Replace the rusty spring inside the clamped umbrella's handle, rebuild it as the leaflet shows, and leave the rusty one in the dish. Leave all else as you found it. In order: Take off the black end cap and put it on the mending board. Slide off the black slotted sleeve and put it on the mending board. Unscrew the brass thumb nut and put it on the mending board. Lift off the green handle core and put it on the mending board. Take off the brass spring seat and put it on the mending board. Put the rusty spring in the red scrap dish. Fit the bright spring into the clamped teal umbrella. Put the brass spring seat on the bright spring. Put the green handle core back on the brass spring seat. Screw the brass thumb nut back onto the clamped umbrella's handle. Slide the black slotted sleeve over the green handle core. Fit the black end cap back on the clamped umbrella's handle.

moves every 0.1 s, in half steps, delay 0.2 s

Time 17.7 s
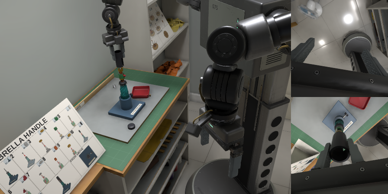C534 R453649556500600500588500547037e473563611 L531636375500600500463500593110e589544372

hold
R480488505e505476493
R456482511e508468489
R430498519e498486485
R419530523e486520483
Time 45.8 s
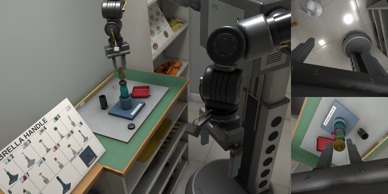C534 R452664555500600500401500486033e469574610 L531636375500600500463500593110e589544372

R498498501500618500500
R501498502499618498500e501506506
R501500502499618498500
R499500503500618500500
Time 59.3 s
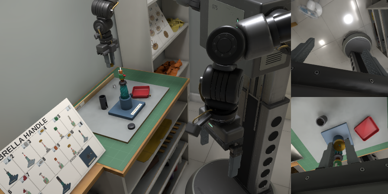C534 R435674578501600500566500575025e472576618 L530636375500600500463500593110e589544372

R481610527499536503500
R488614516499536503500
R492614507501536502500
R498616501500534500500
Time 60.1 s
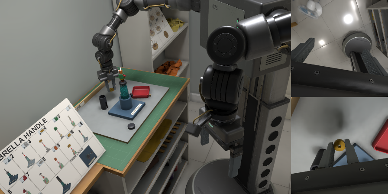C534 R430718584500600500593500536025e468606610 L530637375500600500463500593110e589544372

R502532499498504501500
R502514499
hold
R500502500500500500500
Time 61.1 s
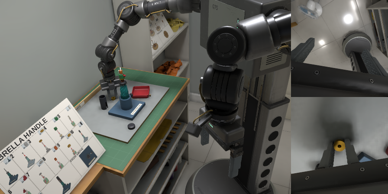C534 R431726584500600500595500530025e468612607 L531637375500600500463500593110e589544372

hold
hold
R500488500
R500468500
R499440498500500500506
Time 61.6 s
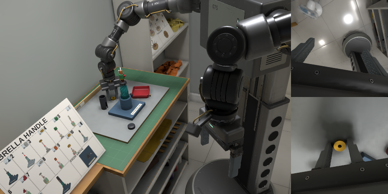C534 R431725584500600500595500531036e468611607 L530637375500600500463500593110e589544372

R502414499
R503398496
R504390495e504426528
R508388489
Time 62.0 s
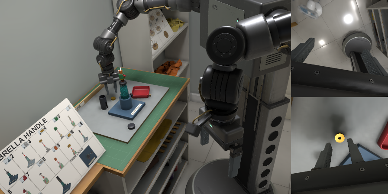C534 R431710584500600500595500531042e469601613 L530636375500600500463500593110e589544372

R513390481
R520394475
R525398467
R531400462
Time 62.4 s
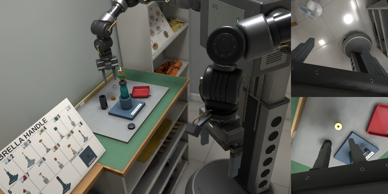C534 R433688580499600500595501531042e471587618 L530637375500600500463500593110e589544372

R534402458
R535402455
R535404455e505444488
R540420448e502436476
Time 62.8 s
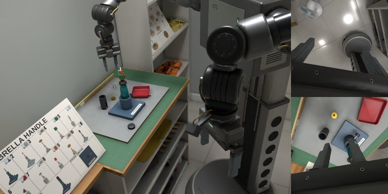C534 R440666571499600500595501531042e473577619 L531636375500600500463500593110e589544372

R549446436e497444465
R552478437e490468462
R541504447e487492468
R527514466
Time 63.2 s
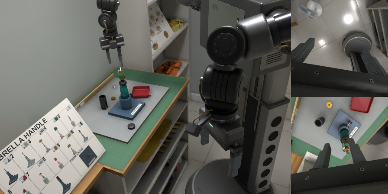C534 R449656561499600500595500531042e472567614 L531636375500600500463500593110e589544372

R512510484
hold
hold
hold
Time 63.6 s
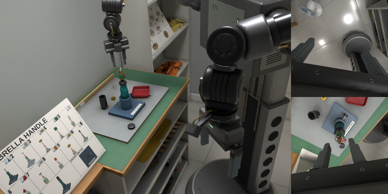C534 R452658557500600500595500531042e471567610 L530636375500600500463500593110e589544372

R500522500
R500546500
R499562503
R498564501
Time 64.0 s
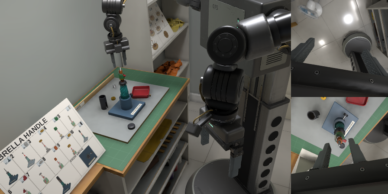C534 R452662557500600500595500531042e470570610 L531636375500600500463500593110e589544372

R500556500
R500542500
R501522502
hold
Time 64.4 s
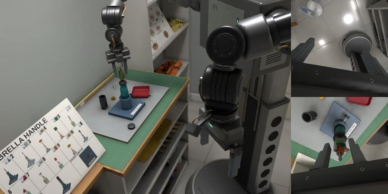C534 R452673557500600500595500531042e468577609 L530636375500600500463500593110e589544372

hold
R500500500500500500478
hold
hold
hold
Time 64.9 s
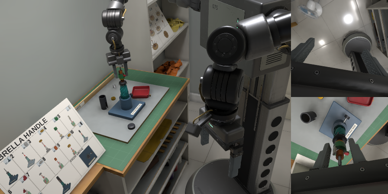C534 R452674557500600500595500531041e468577609 L531636375500600500463500593110e589544372

hold
hold
R502500499500500500491
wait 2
R502490499
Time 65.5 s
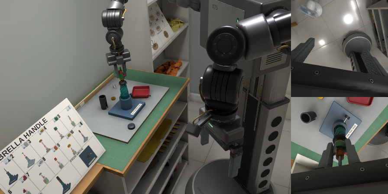C534 R452674557500600500595500531028e468577609 L530636375500600500463500593110e589544372

R502478499
R502466499
R503464501
R502462499e507472505
R502460499e508472507
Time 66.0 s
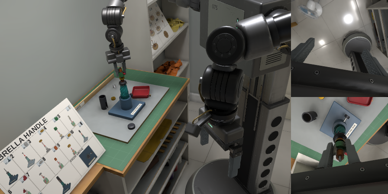C534 R452669557500600501595500531028e469574609 L530636375500600500463500593110e589544372

R502460499e508474507
R502462499e507478505
R500466500e506480503
R500472500e505482502
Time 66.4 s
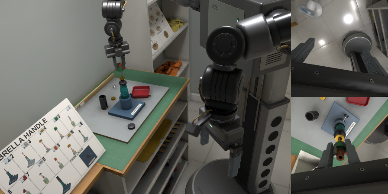C534 R452662557500600500595500530028e470569610 L530637375500600500463500593110e589544372

R500484500
hold
hold
R500500500
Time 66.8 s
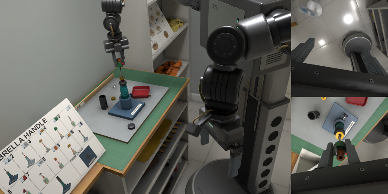C534 R452658557500600500595500531028e471567610 L531636375500600500463500593110e589544372

hold
R499494494
R494488481
R488484463
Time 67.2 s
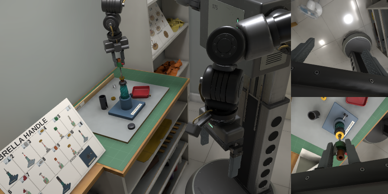C534 R452658557500600500595500531028e471567610 L530636375500600500463500593110e589544372

R483484450
R481496446
R482516448
R483536454498500501500
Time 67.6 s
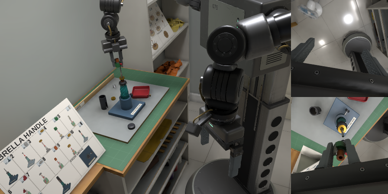C534 R450655549500600501595500531028e468565602 L531636375500600500463500593110e589544372

R487550464
R488556470
R489558472
R490556469
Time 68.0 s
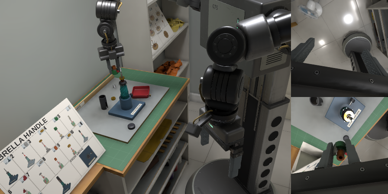C534 R446664540500600500595500531028e464571593 L530636375500600500463500593110e589544372

R490556469
R491556471
R491558471
R490558474
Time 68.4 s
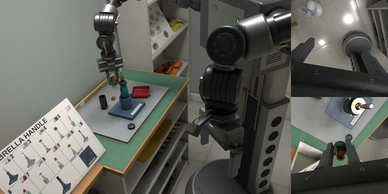C534 R444674534500600500595500531028e461578586 L531637375500600500463500593110e589544372

R491558475e494534460
R492560477
R493560479
R495562482
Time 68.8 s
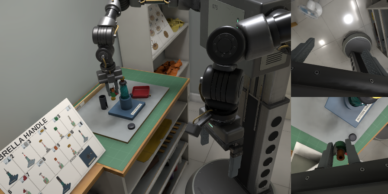C534 R442686529500600500595500531028e460586578 L530636375500600500463500593110e589544372

R495562487
R497562490
R496562493
R499564494
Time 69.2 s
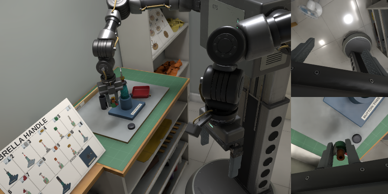C534 R441699526500600500595500531028e460595572 L531636375500600500463500593110e589544372

R501566497
R500564500
R500562500
R500556500
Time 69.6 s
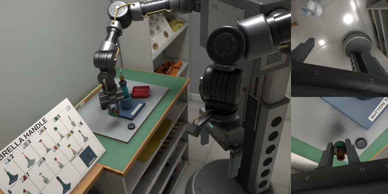C534 R441713525500600500595500531028e461605569 L531637375500600500463500593110e589544372

R500548500
R500538500
R501528502
R500516500
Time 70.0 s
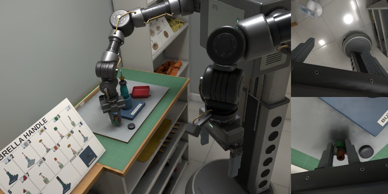C534 R441723525500600500595500531028e462612566 L530636375500600500463500593110e589544372

hold
hold
hold
R501502502500500500515
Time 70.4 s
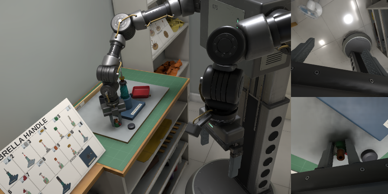C534 R441725525500600500595500531028e462614565 L531636375500600500463500593110e589544372

hold
hold
hold
R500486500
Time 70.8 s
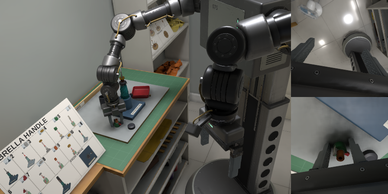C534 R441726525500600500595500531043e462614565 L531637375500600500463500593110e589544372

R500466500
R499440498
R499420498
R501402502
R504392507
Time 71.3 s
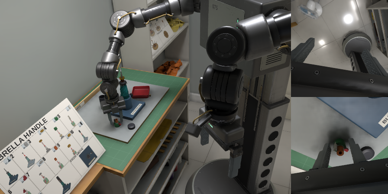C534 R441718525500600500595501530043e461606568 L530637375500600500463500593110e589544372

R505388513
R506386519
R511388528502500499495e504416544
R516392537e509420548
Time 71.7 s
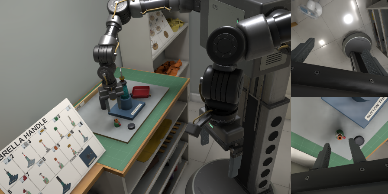C534 R442696526499600500595501531043e460591576 L530637375500600500463500593110e589544372

R517394543e513426557
R518396548e519430563
R518398552e524432562
R520398553e528434562
